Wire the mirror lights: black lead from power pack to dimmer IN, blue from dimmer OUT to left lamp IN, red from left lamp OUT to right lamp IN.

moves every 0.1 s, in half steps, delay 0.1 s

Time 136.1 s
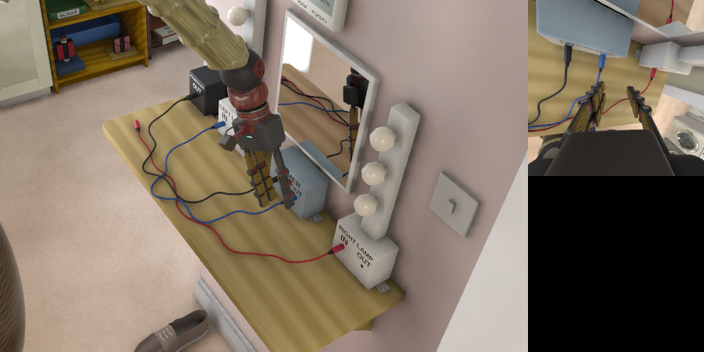C543 R525739498531592475572460443045e442600476

R413490576506474510500
R412494578506476510500
R414494580506476512500
R414494580506474512500
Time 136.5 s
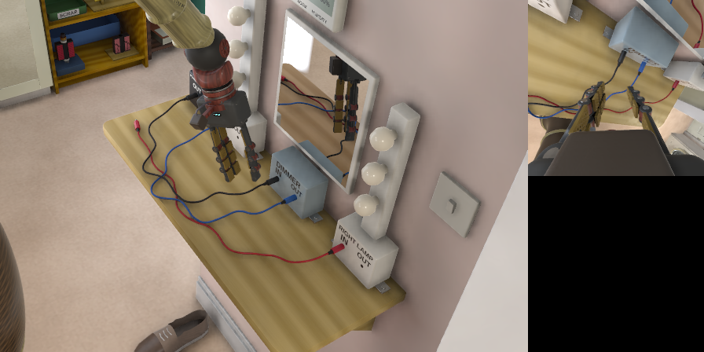C543 R507737514529594484584467456045e433594481

R416494580506474512500
R414498578506476514500
R416496578504476514500
R416498578504474514500
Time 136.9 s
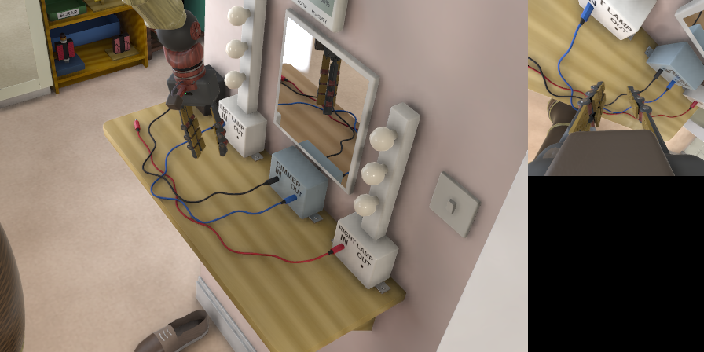C543 R489737531523597493593476472045e425590487

R416498580504474512500
R416500578504474512500
R416500578502474514500
R416502578502474514500
